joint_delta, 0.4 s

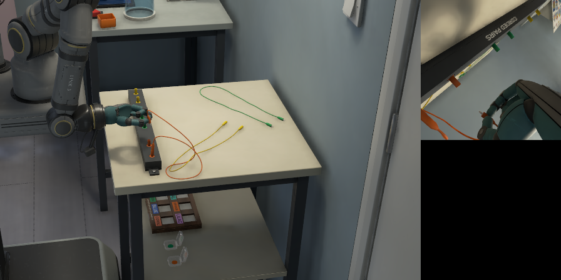R joints 53 43 -20 141 -75 -104 -89, 326 -216 104, 87 -50 0, 50 87 0, 0, tips 15 31 90, 16 45 92, 6 37 53. Torso joints 530. Base. Camera 140 -1699 965, 19 83 -52, 98 -21 3

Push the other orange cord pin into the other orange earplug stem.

R523498522495492545547500t504522484i506479480m500500500
